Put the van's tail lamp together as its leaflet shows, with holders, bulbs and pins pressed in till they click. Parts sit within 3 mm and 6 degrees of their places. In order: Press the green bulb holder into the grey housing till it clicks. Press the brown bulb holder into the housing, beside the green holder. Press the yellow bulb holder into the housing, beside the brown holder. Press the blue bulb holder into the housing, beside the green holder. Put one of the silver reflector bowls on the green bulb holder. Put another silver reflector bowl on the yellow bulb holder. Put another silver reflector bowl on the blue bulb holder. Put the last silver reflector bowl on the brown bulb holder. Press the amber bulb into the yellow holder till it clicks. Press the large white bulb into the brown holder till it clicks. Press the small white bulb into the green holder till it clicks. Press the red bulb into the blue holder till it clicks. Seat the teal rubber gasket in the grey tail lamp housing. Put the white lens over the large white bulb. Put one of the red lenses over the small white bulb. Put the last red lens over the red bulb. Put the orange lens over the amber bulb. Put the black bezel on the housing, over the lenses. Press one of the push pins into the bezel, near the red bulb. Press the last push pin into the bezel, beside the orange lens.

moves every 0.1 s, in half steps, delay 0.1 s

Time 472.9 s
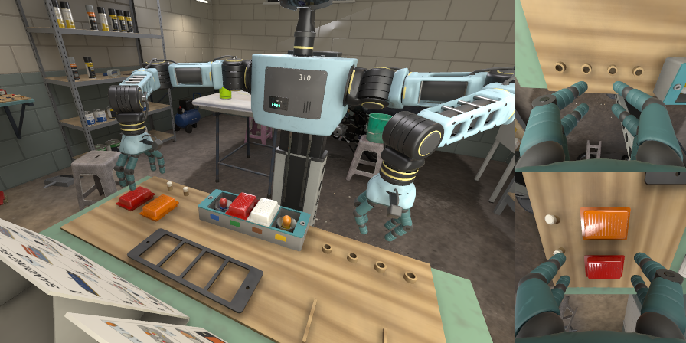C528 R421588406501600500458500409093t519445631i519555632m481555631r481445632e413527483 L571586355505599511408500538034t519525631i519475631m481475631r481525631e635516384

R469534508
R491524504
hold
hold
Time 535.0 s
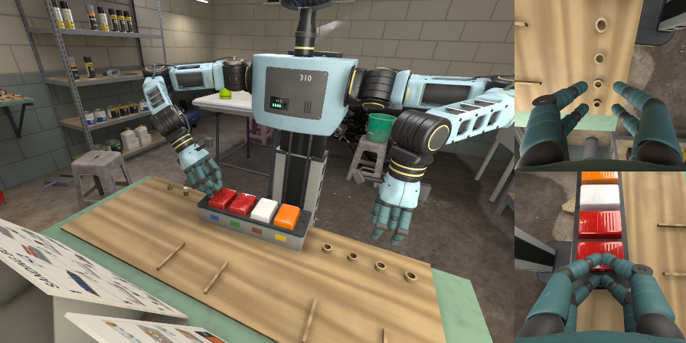C528 R473591399557579477463500407000t518496631i519509631m481507632r481493632e413531480 L574586353500600500538500593034t519525631i519475631m481475631r481525631e641520389

R477464522499504498500t500483500i500513500m500514499r500487499
R455458541500508500500t500486500r500487500
R433470560500514500500m500509500
R419486572500516500500
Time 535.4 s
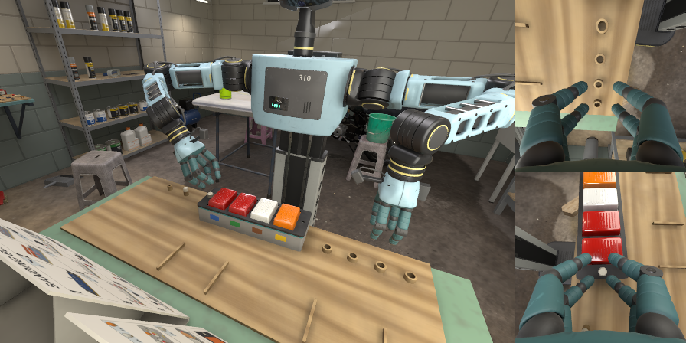C528 R469586403556579475460500408024t518480631i519520631m481518631r481482631e413529486 L574586353500600500538500593034t519525631i519475631m481475631r481525631e641520389

R413500577500518500500
R414508574502518499500t500501500
R426520564502516499500
R444530549502512499500i500499500
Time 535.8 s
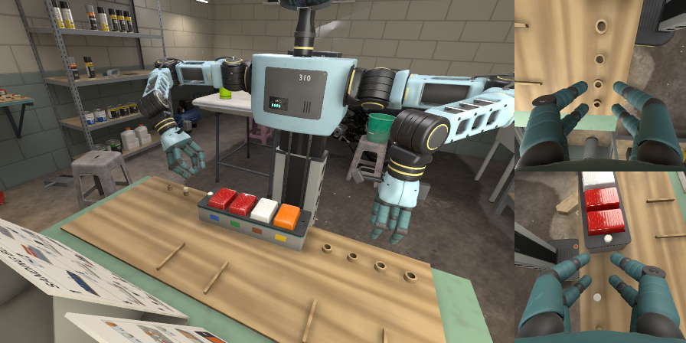C528 R456585413554579470452499413027t518478631i519522631m481521631r481479631e416527504 L574585353500600500538500593034t519525631i519475631m481475631r481525631e641520389

R466536532
R484532517
R496522506
hold
